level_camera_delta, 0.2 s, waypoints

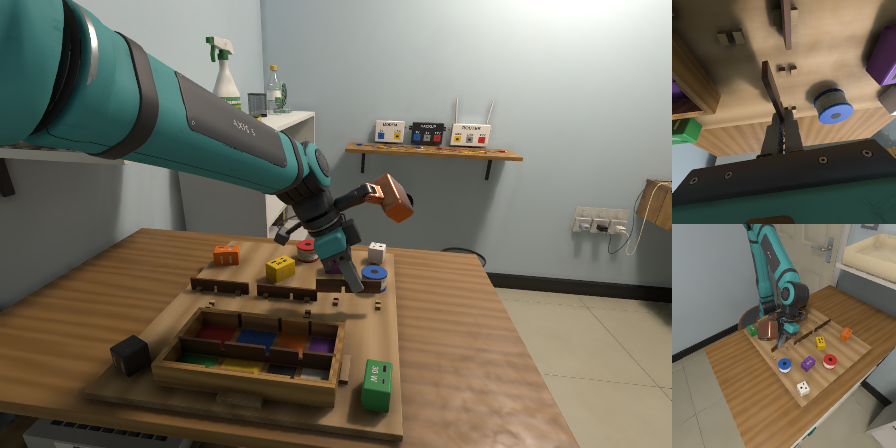R 45 335 547, 45 89 0, 0 0 100, 4. Camera 402, 1 37 93, 100 -3 0

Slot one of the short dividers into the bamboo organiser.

R451484472500461500496
